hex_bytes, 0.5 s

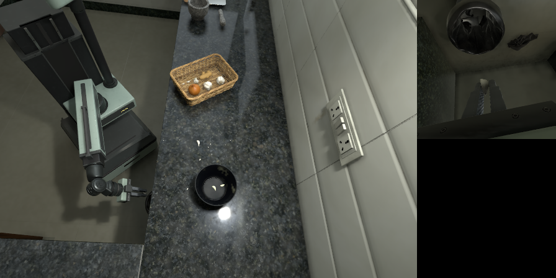R -231 1211 279, 70 71 7, -11 0 99, 13. Camera 1716, 9 88 46, 100 -10 0

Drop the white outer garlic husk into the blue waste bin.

9D77F49D97FF804802E3A
